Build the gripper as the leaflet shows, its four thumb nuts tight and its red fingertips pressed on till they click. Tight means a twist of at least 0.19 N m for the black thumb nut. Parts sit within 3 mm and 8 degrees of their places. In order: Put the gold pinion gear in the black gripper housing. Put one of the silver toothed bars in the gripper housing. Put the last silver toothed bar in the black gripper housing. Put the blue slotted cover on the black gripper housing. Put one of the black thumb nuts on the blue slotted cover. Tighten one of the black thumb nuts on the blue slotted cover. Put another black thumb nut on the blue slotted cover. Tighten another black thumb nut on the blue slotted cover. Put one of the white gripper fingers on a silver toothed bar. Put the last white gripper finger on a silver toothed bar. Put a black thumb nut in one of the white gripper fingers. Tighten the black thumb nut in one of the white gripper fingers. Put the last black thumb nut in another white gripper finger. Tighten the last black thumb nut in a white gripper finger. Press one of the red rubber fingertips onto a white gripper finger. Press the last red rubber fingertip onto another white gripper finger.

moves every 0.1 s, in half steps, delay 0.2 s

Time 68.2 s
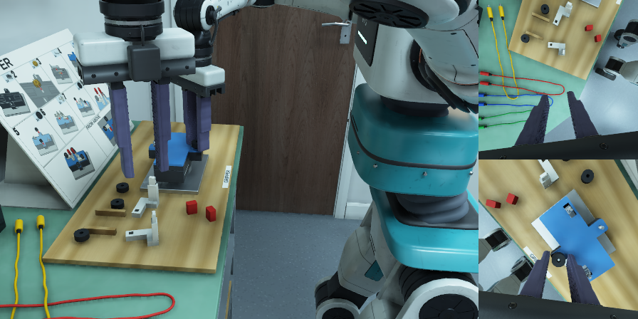C527 R482597458501600500427500569031e514523525 L473568376500600500589500545034e528499325

R500502500500390500500
R500500500500390500500
R500500500499390498500
R500500500499390498500
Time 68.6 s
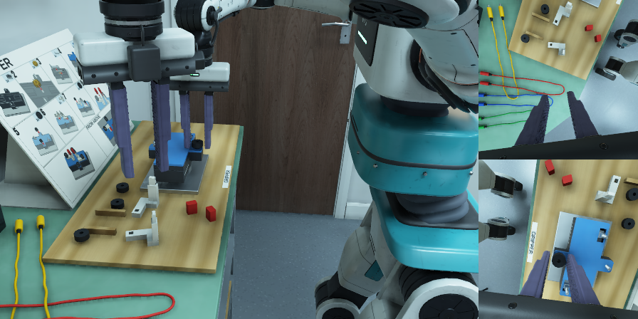C527 R482597458500600500400500491031e514524525 L473568376500600500589500545034e528499325

R500500500500392500500
R500500500500392500500
R500500500500390500500
R498500501500390500500e501496502
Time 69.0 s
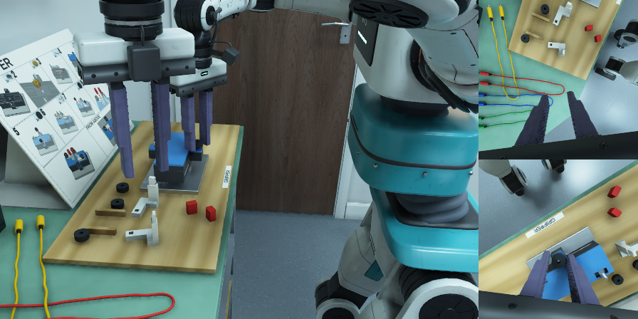C527 R482597458500600500440500420031e514525525 L473568376500600500589500545034e528499325

R500500500500390500500
R500500500500390500500
R500500500500398500469
R500500500500438500500
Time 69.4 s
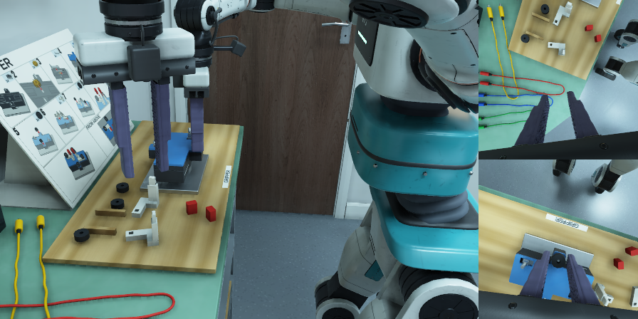C527 R482597458500600500521500402031e514526526 L473568376500600500589500545034e528499325

R500500500500480500500
hold
hold
hold
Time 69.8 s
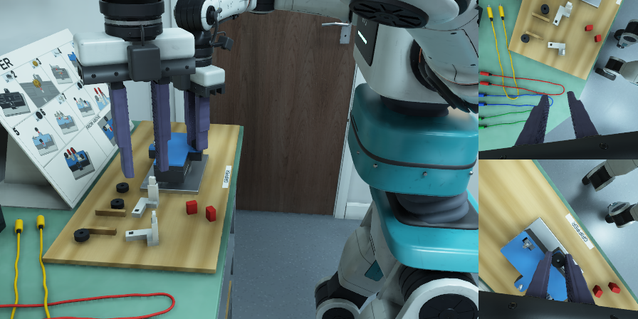C527 R481597458500600500565500424023e514526526 L473568376500600500589500545034e528499325

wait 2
R500500500500546500500
R500500500500594500500
R500500500500608500500
R500500500500610500500
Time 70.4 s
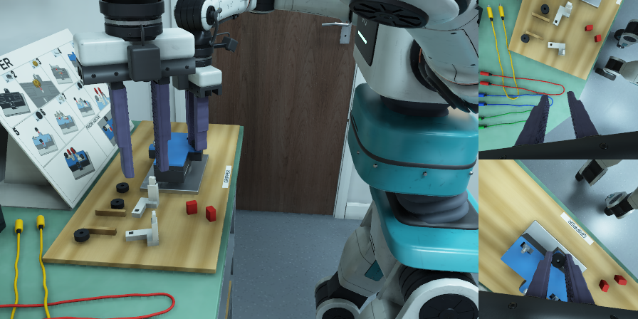C527 R481597458500600500543500410022e514526526 L473568376500600500589500545034e528499325

R500500500500610500500
R500500500500610500500e501492502
R500500500500610500500
R500502500500608500500
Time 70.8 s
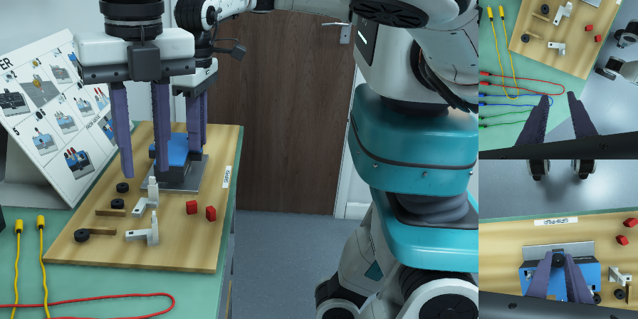C527 R481597458500600500461500408022e514526526 L473568376500600500589500545034e528499325

R501502502500608500500
R501502502500610500500e501488497
R501502502500610500500
R501502502500610500500
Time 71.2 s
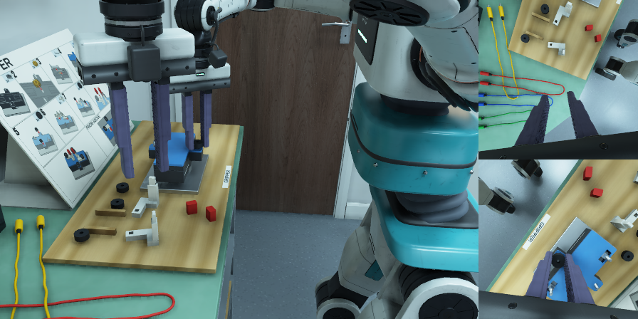C527 R481597458500600500406500467022e514525525 L473568376500600500589500545034e528499325

R501502502500610500500
R501502502502610499500
R501502502502610499500
R503502501500610500500
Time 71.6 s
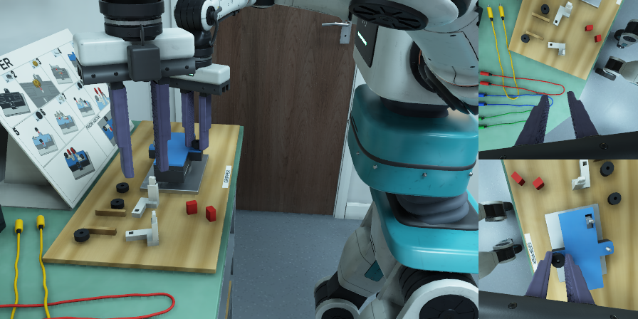C527 R481597458500600500413500549022e514523525 L473568376500600500589500545034e528500325

R503502501500610500500
R503502501500608500500
R503502501500608500500
R503502501499610498500e501486497
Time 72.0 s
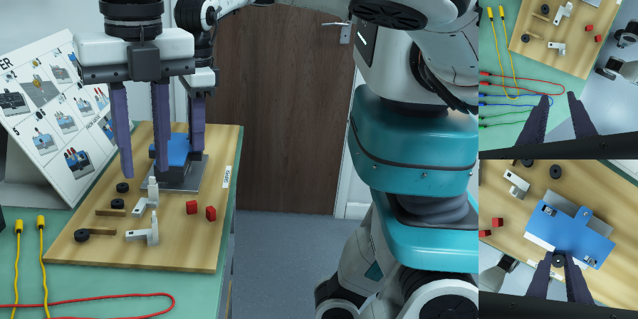C527 R481597458500600500479500598022e514522525 L473568376500600500589500545034e528500325

R503502501499610498500
R503502501500610500500
R503502501500610500500
R502502499500608500500
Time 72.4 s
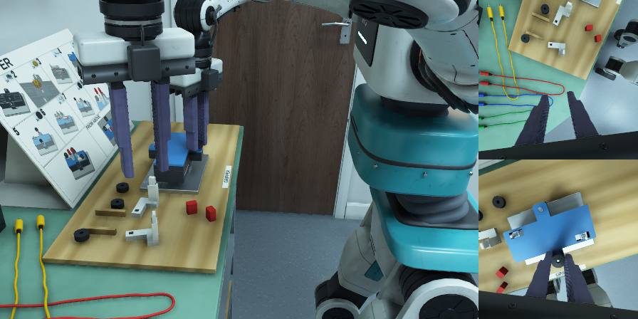C527 R481597458500600500560500580022e515519525 L473568376500600500589500545034e528500325

R502502499500608500500
R502502499500602500510
R502502499500562500509
R502502499500520500500
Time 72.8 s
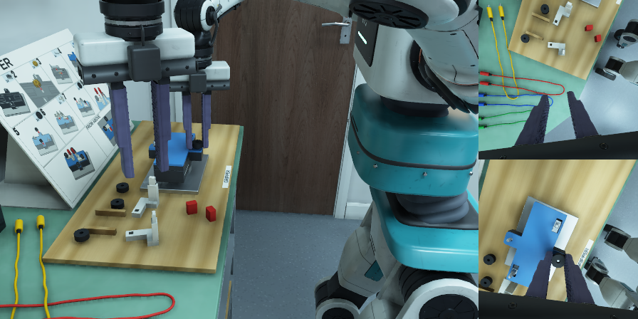C527 R481597458500600500600500510022e515517524 L473568376500600500589500545034e528500325

hold
R500500500500500500500
hold
R498498501500492500500
R499500498500452500500
